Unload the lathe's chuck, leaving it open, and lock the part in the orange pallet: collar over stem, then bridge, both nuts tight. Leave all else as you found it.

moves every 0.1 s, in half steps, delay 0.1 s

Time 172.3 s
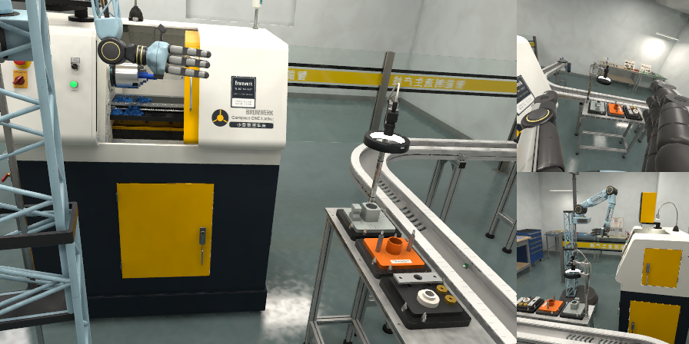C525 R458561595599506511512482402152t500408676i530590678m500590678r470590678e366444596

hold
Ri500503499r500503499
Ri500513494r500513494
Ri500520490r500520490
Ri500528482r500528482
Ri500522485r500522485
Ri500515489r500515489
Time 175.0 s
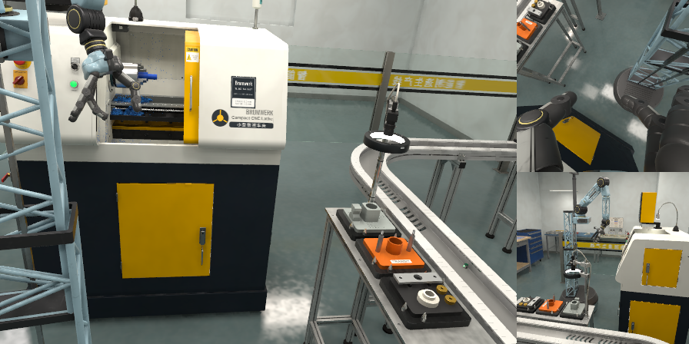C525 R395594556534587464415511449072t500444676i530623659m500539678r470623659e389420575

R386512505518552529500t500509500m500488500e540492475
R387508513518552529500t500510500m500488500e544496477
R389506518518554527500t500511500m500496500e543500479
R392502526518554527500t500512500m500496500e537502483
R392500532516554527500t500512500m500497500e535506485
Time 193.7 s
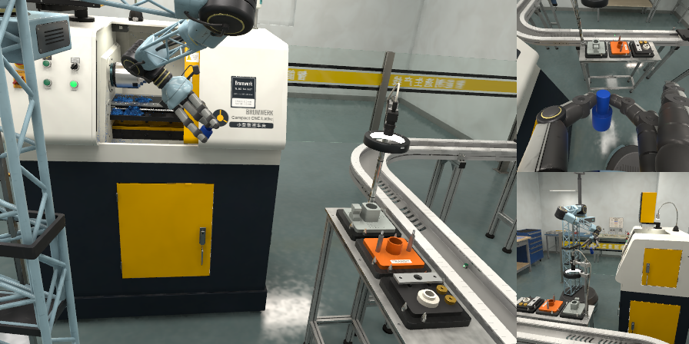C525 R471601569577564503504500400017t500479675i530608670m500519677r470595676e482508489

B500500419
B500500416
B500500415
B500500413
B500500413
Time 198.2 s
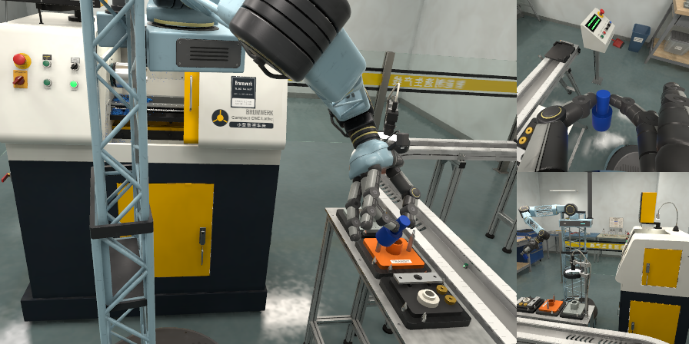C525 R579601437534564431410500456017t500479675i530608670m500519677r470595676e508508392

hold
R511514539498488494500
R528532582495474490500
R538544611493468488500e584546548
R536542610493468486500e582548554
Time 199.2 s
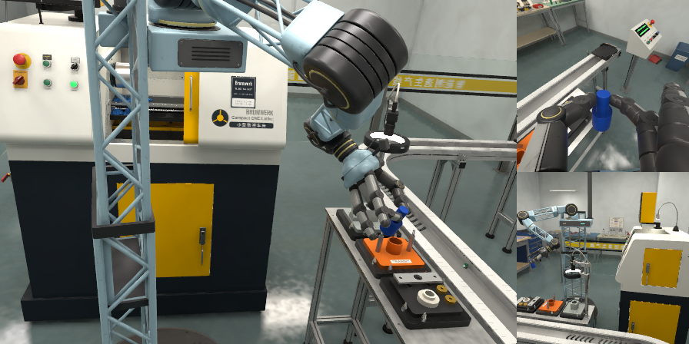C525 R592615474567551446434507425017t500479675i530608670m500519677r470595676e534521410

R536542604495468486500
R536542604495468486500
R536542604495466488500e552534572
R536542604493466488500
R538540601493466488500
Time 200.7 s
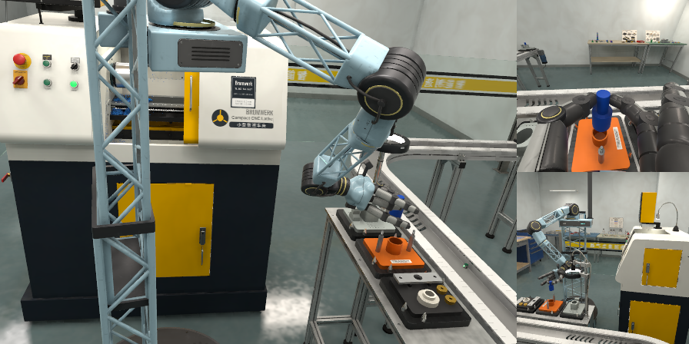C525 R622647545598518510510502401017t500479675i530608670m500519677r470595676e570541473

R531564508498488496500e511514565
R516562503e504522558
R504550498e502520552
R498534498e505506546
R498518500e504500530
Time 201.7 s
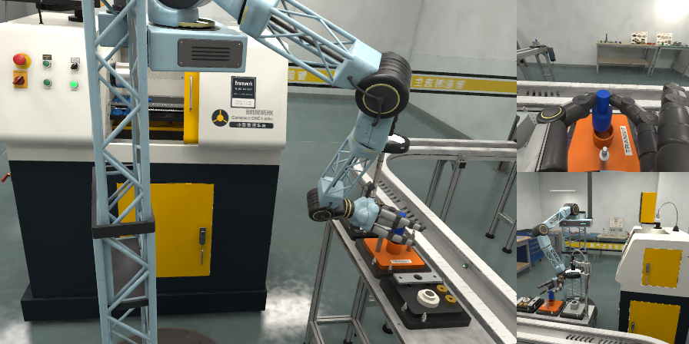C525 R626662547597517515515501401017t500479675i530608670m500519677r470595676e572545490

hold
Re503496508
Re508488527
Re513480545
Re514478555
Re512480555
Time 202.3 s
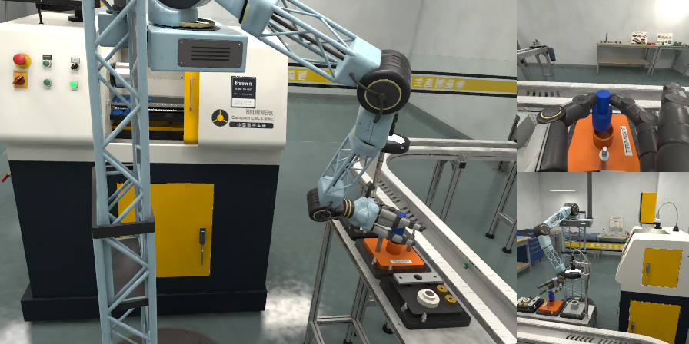C525 R626662546597517515515501401017t500479675i530608670m500519677r470595676e573543494

Re508482556
Re506484556
Re504484558
R500500500498500500500e504486558
Re502486558
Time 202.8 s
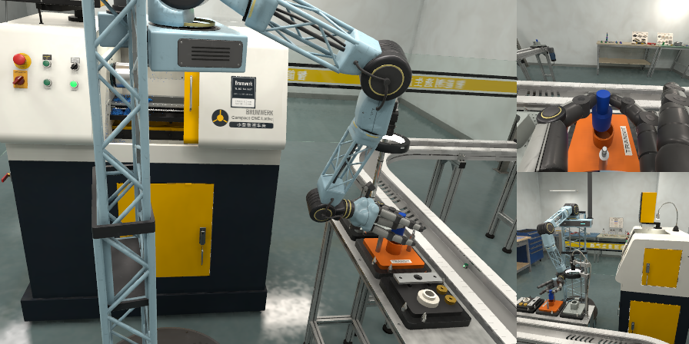C525 R626662547597517516516501401017t500479675i530608670m500519677r470595676e576538511

Re500490556
R498500496
R497504490e497504516
R499514490
R500524496
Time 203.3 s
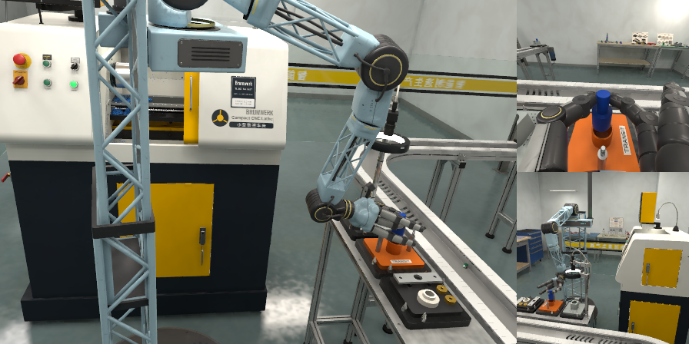C525 R626662546597517516516500401017t500479675i530608670m500519677r470595676e575537518

R498532498
R500532500
R500538498
R500544500
R498542500
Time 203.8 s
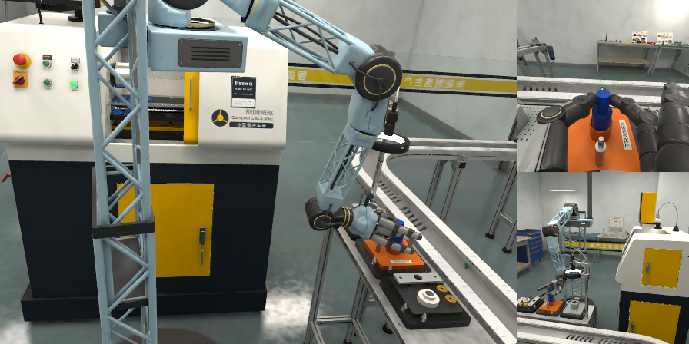C525 R626670545597517515516500401017t500479675i530608670m500519677r470595676e573544519

R498534500
R498520500
R500508500
hold
hold
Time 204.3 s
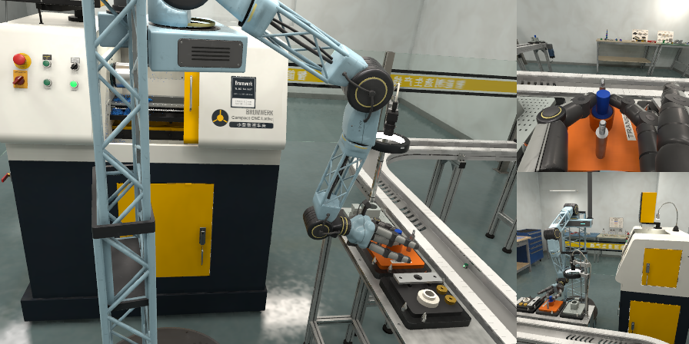C525 R626677545597517515516500401017t500479675i530608670m500519677r470595676e570551519

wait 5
Rt500512496m500481493
R500500500502500500500t500502499m500496499
Rt500499500m500501500
R500496500500500500500
R500472500t500499500
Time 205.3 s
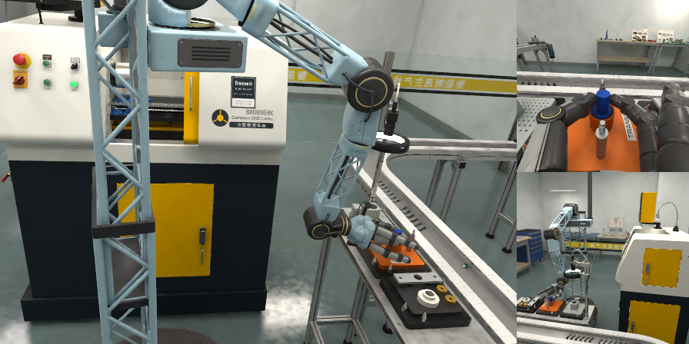C525 R626677545597517515516501401020t500477675i530608670m500521678r470595676e570551518

R502446498m500500499
R504438480496494506500t500496500m500503500
R505448458493486515500t500491500i500507495m500509500r500513493
R509462427488478523500t500486500m500512500r500520489
R511474405484472531500t500487500i500513490m500513500e532390468
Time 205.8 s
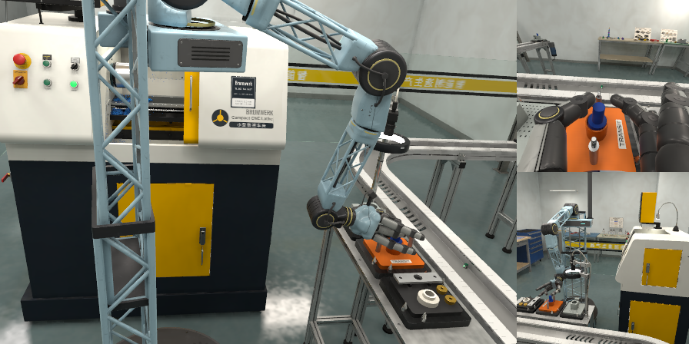C525 R626666541596522519519499402028t500474675i530609670m500525678r470597675e575537516

R514480389483468535500t500487500m500512500r500515490e526392470
R514484387481466538500t500488500i500509492m500512500r500512491e520398468
R512492391481468536500e513414465
R512502395482470533500r500506495e508438469
R509514401484474531500i500505496r500502498
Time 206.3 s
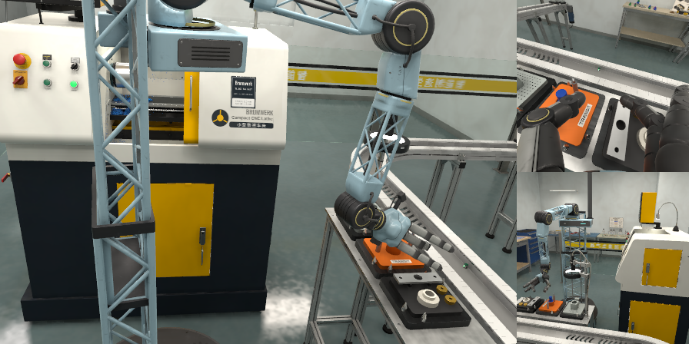C525 R629662517578550536545494411063t500456676i530621660m500542678r470623659e581513507

R511522405484476529500
R509528409486478527500
R511528411486478525500i500501499
R510528415486478525500e498514476
R508524425488480523500e497514488
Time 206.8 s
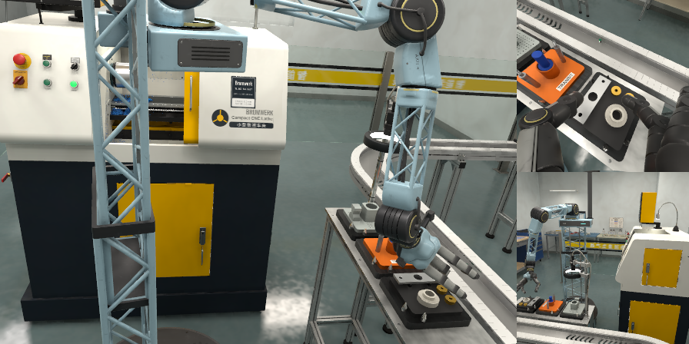C525 R631669491553573543565497424067t500454676i530625657m500544677r470624657e581510497

R504516450491488517500
R502508474495494508500
R501502492
hold
hold
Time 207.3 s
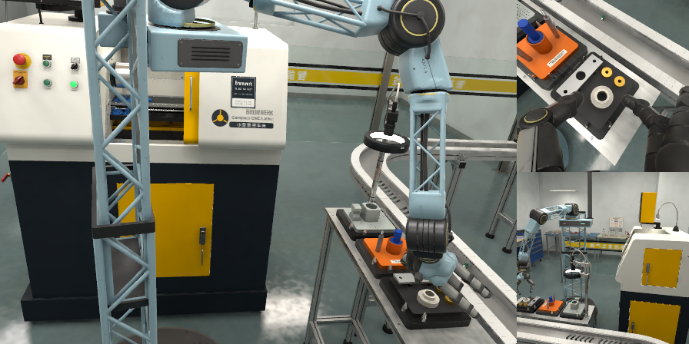C525 R631672481542580543571500430067t500454676i530625657m500544677r470625657e581512496

R500500500
hold
R500514502
R504538506
R505556508
R505558508
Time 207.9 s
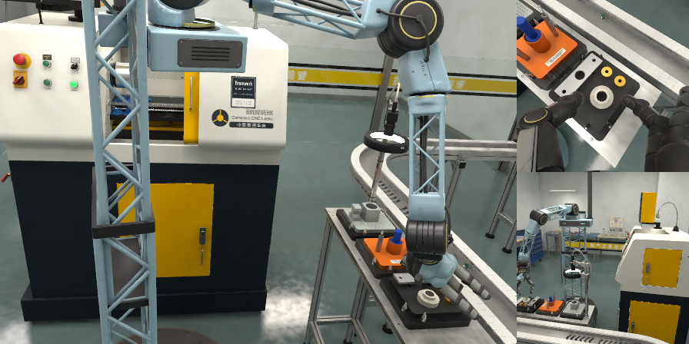C525 R632675482542580543571500430067t500454676i530625657m500544677r470625657e581515496

R507550508
R507544508
R504534506
R502518504
hold
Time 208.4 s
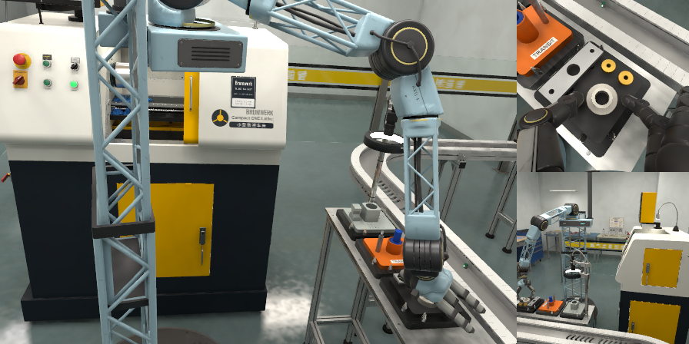C525 R634688484542580543571500430067t500454675i530625657m500544677r470625657e578528494

Rm500501501
Rt500499501
Rt500501501m500499501
Rt500505500m500495500
R502500502
Rt500505500m500495500
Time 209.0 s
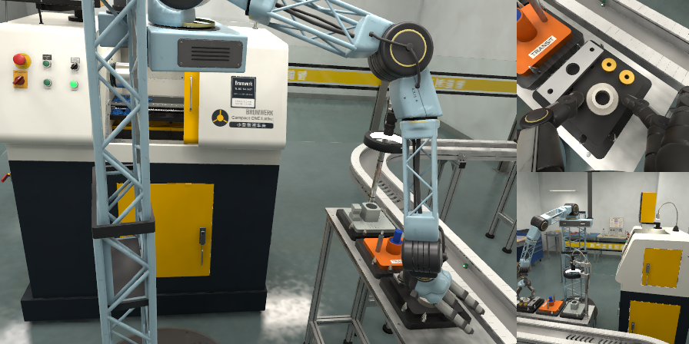C525 R634688484543580543571500430065t500455676i530625657m500543678r470625657e578527494

Rt500505500m500495500
Rt500505500m500495500
Rt500505500m500495500
Rt500505499i500499501m500493499r500499501
Rt500513497i500495504m500480495r500494505
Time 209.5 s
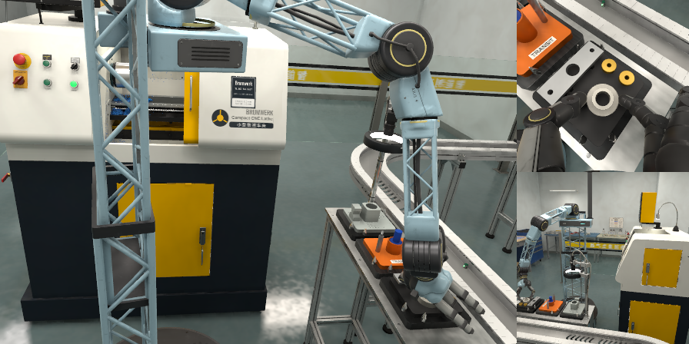C525 R634688484542580543571500430054t500460676i530625657m500537678r470625657e578527494

R500496500t500522494i500493506m500467489r500493506
R500488502i500493506r500493506
R500472504500502500500t500519495i500492506m500472491r500492506
R499458510500504500500t500515497i500492506m500478494r500492506e511458517
R494444531500512500500i500492506r500492506e515436535
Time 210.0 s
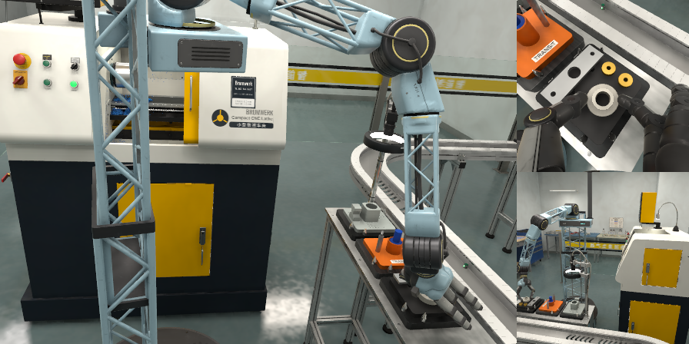C525 R634684484543580543571500429051t500461675i530615665m500536678r470615665e579525495

R492434555500520500500t500514497i500492505r500492505e516418551
R492426575500528500500i500492505r500492505e513404565
R488426581500530502500e508404576
R488430585500530502500i500493504r500494504e502412582
R487442589500530500500
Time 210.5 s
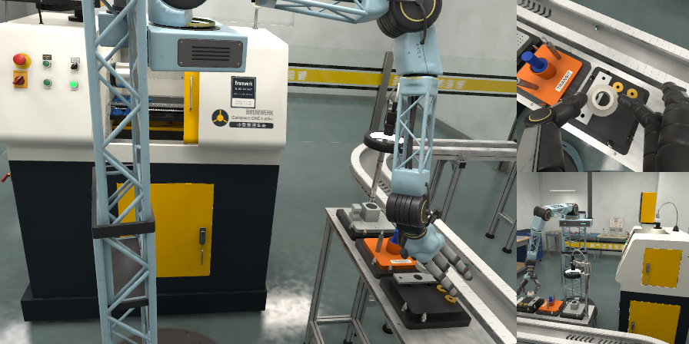C525 R632666501551580532552500415051t500461675i530604672m500536678r470604672e582500512

R487462597500532500500
R486480605500532500500t500515497i500497501r500500499e484472609
R484496609500532502500e477484622
R484500609498530500500i500497501r500501499
R488506601498526500500i500496502r500496502
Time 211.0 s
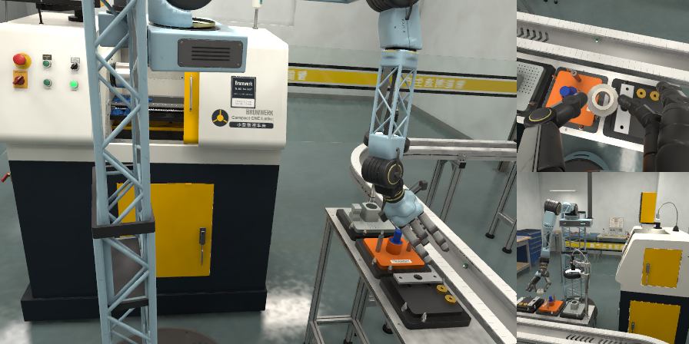C525 R629661524557580519530501405051t500461675i530598675m500536678r470601673e579493533

R489508589500520500500
R491512573500514500500e472514580
R494512555500508498500e475512566
R495508538498504498500e483510541
R498506520e493506517
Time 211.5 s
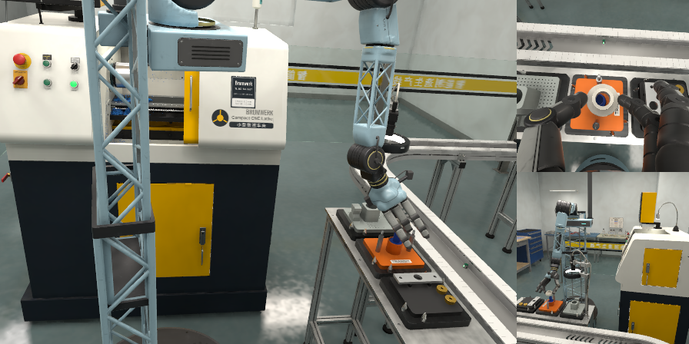C525 R626663544559580510516500401051t500461675i530595677m500536678r470597676e572495556

Re497500508
hold
hold
hold
R500500500
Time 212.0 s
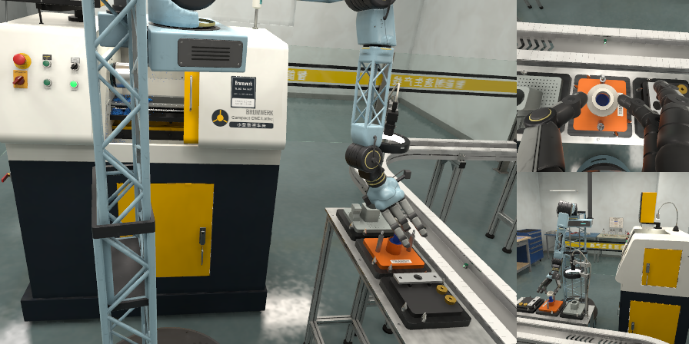C525 R626663545560580510516500401051t500461675i530595677m500536678r470597676e571495557

hold
R502504500
R504508500
R502516500
R500518500
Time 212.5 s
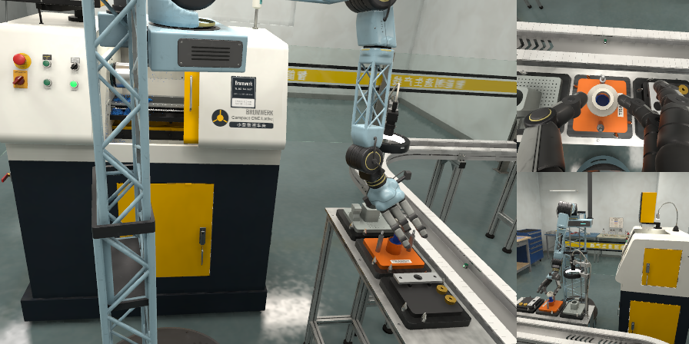C525 R627665545560580510516500401051t500461675i530595677m500536678r470597676e571496556

R500520500
R502522500
R500530500e498530502
R498538500e498540502
R500542502e498546500
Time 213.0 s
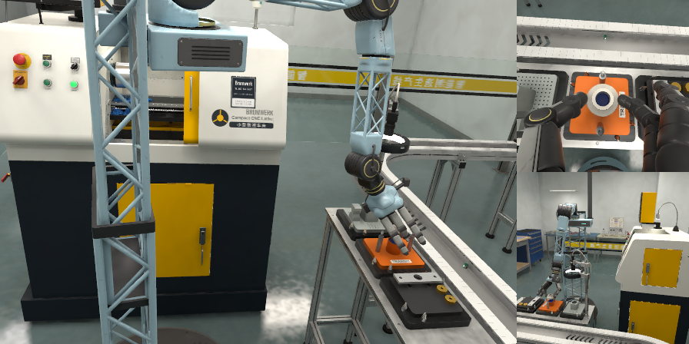C525 R627672545560580510516500401051t500461675i530595677m500536678r470597676e571503556

R498544498e498544498
R502532500e498534498
R498524498e498526500
R498510500e498512502
R500502500
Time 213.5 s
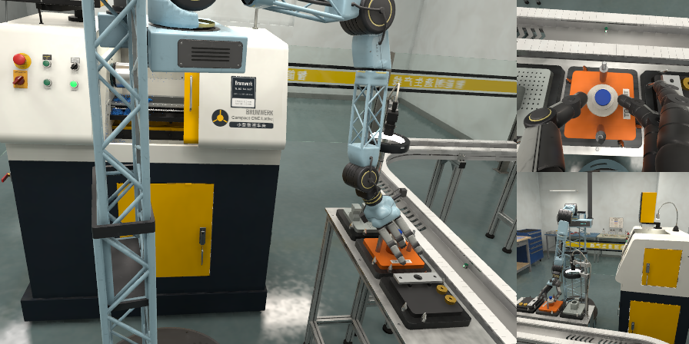C525 R627679545560580510516500401051t500461675i530595677m500536678r470597676e571511556

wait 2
Rt500512498m500481496r500499500
R500500500502502500500t500505499m500492498
Rt500499500m500500501r500501500
R500496500500500500500m500501500r500501500
R500472500t500499500
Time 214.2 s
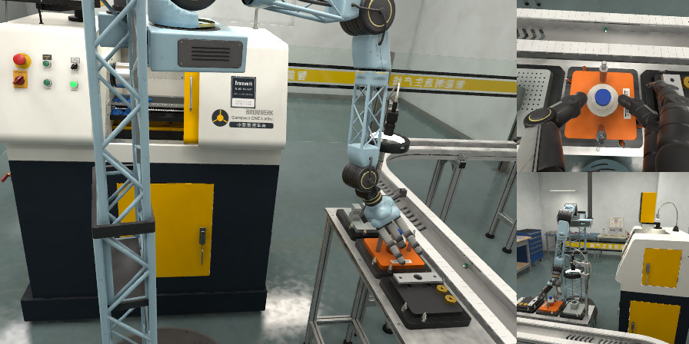C525 R627679545560580510515501401054t500460676i530595677m500537678r470597676e571511556

R500446498m500500499
R501432490t500498500m500501500e506432496
R500438476t500494500i500507496m500506500r500506497e509440487
R504452446t500492500i500517491m500507500r500515491
R506468417t500494500i500523486r500520487
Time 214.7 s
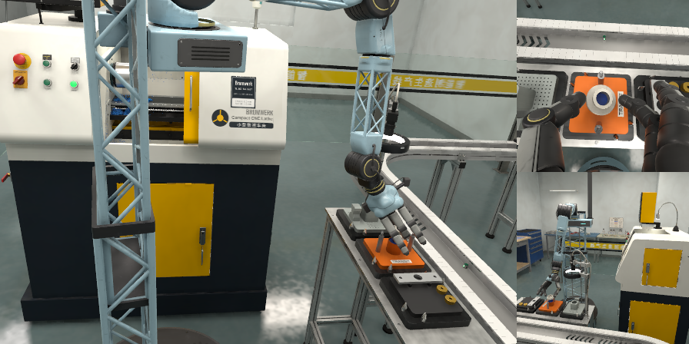C525 R627666542560579510516500401061t500456676i530598675m500541678r470600674e573497553

R506484397t500498500m500503500r500519487e527488426
R506498397i500512491r500514490e524498424
R505516403i500509493r500508493e522518424
R503530410
R504534415i500504497r500504497e515538433
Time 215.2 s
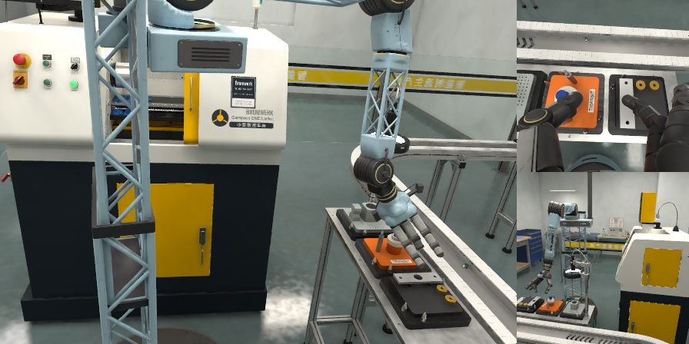C525 R628665520560580509516500401069t500453676i530621660m500545678r470622660e578497538

R502534426e510538445
R502524450
R500514474r500502498
hold
hold
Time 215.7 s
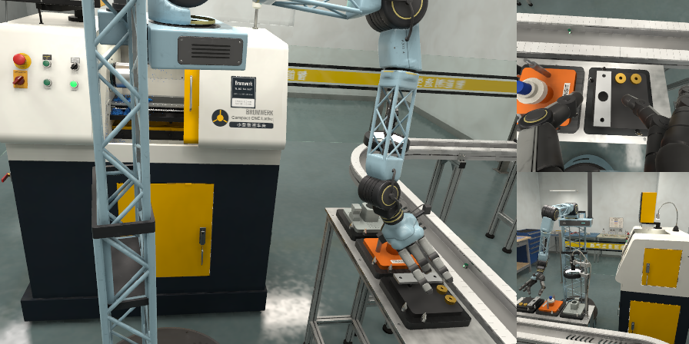C525 R629672504560580510516500401069t500453676i530624657m500545678r470625657e580504526

hold
hold
R506526500t500502500m500498500
R510550501t500505500m500495500
R510562501e496560496
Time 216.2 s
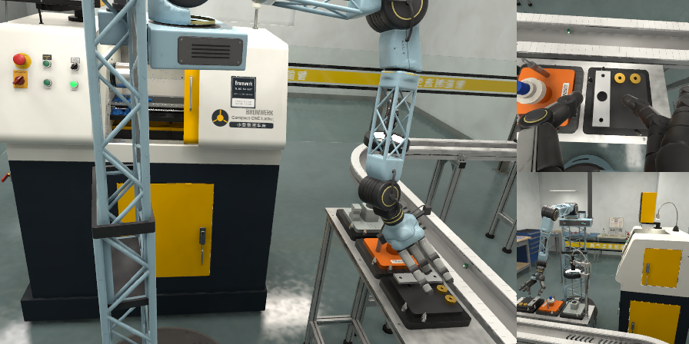C525 R629673505560580510516500401069t500453676i530624657m500545678r470625656e580505525

R512554503t500505500m500495500e496554496
R510548501t500501500m500499500e494548500
R510540501t500507499i500497502m500490498r500497503
R506526500t500501500i500500499m500499500r500500501
Rt500503500i500501500m500495500r500499501
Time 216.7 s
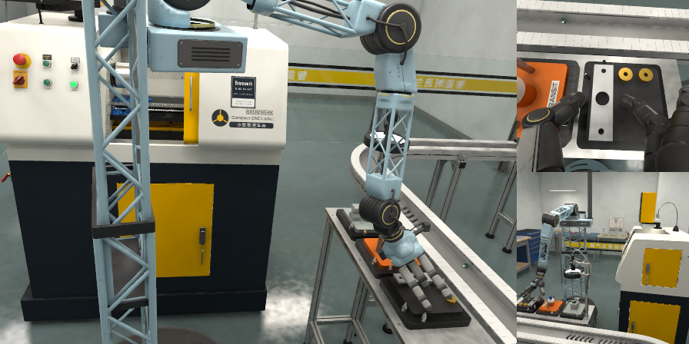C525 R632686505560580510516500401057t500458676i530624658m500538678r470625657e579519524

Rt500500501m500503501r500501499
hold
Rm500502500
Rt500503500m500496500r500502498
Rt500507500m500492500
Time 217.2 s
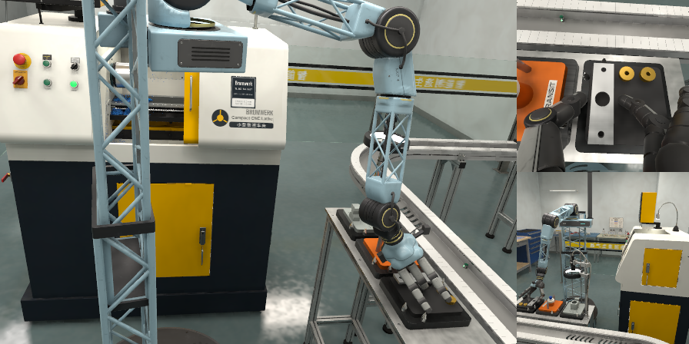C525 R632688505560580510516500401054t500460676i530624657m500537678r470623659e579520524

Rt500510500m500489500
Rt500506500m500495500
Rt500506500m500495500
Rt500504499m500494499r500502498
Rt500512496i500495505m500482494r500499501
Rt500519493i500493506m500471488r500495504
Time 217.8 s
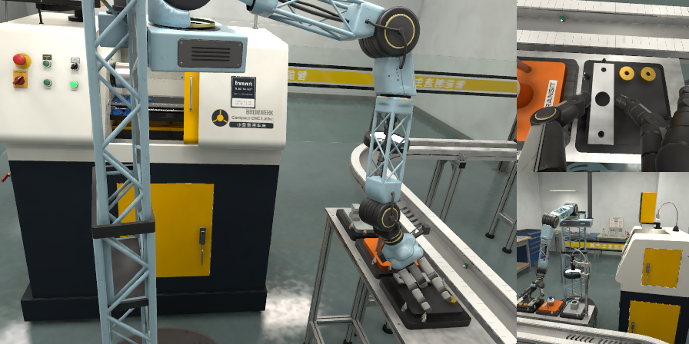C525 R632688505560580510516500401036t500469676i530624658m500528678r470622660e579520524

R500496500i500493506m500472489r500492506
R500490500i500492506m500473490r500491507
R500480502t500517495i500492506m500474491r500492506
R498468504t500516495i500492506r500492505
R497452516i500492505m500475491r500493505
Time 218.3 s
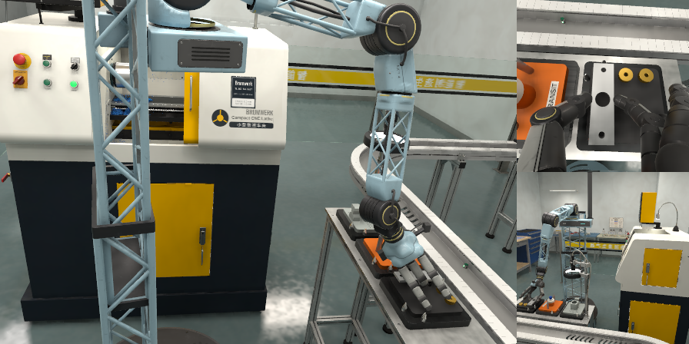C525 R632684505560580509516500401034t500470675i530612667m500527678r470611668e579517524

R495436536i500492505r500493504e502436532
R492428557i500493504r500493504e498428550
R489426569t500515495i500493504r500497502e493426561
R488438577i500494503r500496502e487434567
R488456587i500495502e481456574
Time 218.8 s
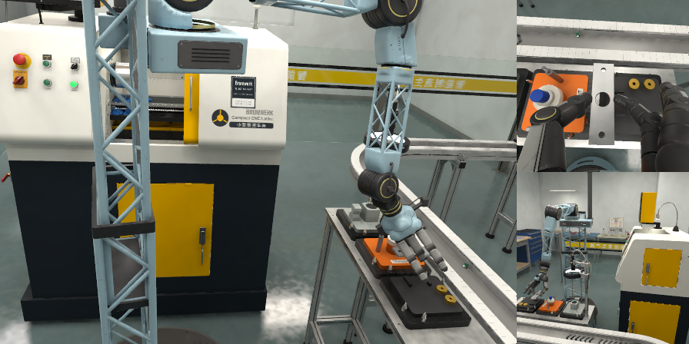C525 R630667519560580510516500401034t500470675i530601674m500527678r470603673e578500536

R485478595i500496502r500499501e478474576
R483496600i500496502r500498501e474494580
R485506589e475506570
R491510571i500497501r500502499e478508558
R491514545r500501499
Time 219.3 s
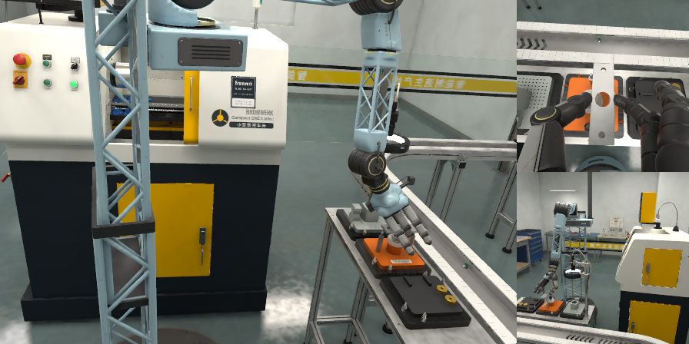C525 R627666541560580510516500401034t500470675i530596676m500527678r470600675e573498554

R496508526
R499504512r500501499
R498502504r500499500
Rr500497501
hold
